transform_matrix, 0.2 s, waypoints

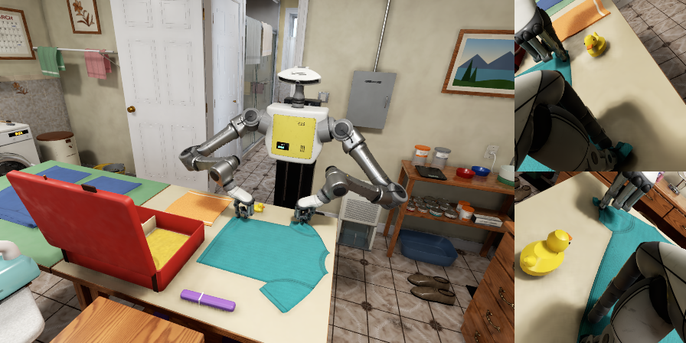R 499 -113 838, 0 1 -100, 1 100 1, 11, tips 14 22 135, 19 52 135, 6 47 81, -11 44 72. L 430 136 837, -8 -3 -100, -16 99 -2, 0, tips 16 -37 135, 18 -55 136, 7 -47 80, -11 -44 72. Base. Camera 1452 225 1497, -88 -27 -40, -31 95 4
right matrix: -1.000 0.007 0.001 0.499 0.007 1.000 0.014 -0.113 -0.001 0.014 -1.000 0.838; gripper: 0.011; thumb: 0.014 0.022 0.135; index: 0.019 0.052 0.135; middle: 0.006 0.047 0.081; ring: -0.011 0.044 0.072
left matrix: -0.983 -0.165 -0.081 0.430 -0.163 0.986 -0.031 0.136 0.085 -0.017 -0.996 0.837; gripper: 0.000; thumb: 0.016 -0.037 0.135; index: 0.018 -0.055 0.136; middle: 0.007 -0.047 0.080; ring: -0.011 -0.044 0.072
base: 0.000 0.000 0.000

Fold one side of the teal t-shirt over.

right matrix: -1.000 0.006 0.001 0.499 0.006 1.000 0.021 -0.112 0.000 0.021 -1.000 0.836; gripper: 0.001; thumb: 0.018 0.059 0.123; index: 0.024 0.025 0.120; middle: 0.006 0.047 0.078; ring: -0.011 0.044 0.069
left matrix: -0.983 -0.165 -0.082 0.430 -0.163 0.986 -0.031 0.136 0.086 -0.017 -0.996 0.835; thumb: 0.017 -0.043 0.135; index: 0.019 -0.052 0.134; middle: 0.007 -0.047 0.081
